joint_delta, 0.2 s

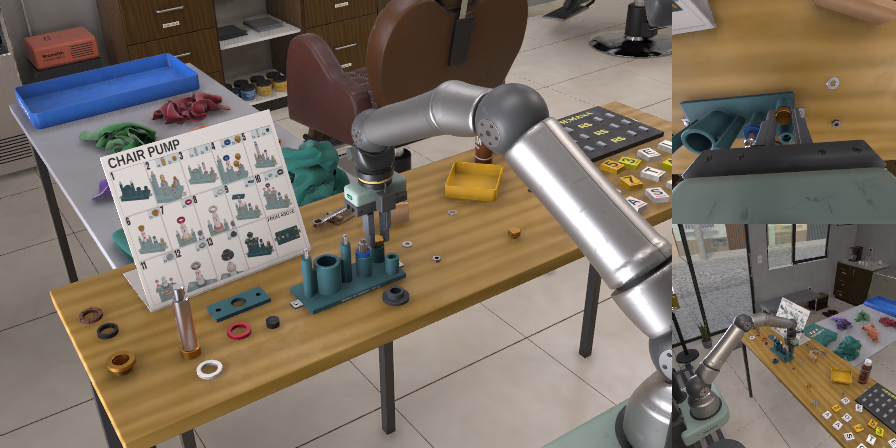R joints -13 48 -11 70 9 63 2, 677 76 64, 0 0 -100, -1 -100 0, 22. Torso joints 504. Base. Camera -423 766 861, 76 -41 -51, -51 -86 -6

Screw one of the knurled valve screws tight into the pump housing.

R468507441499549505745479
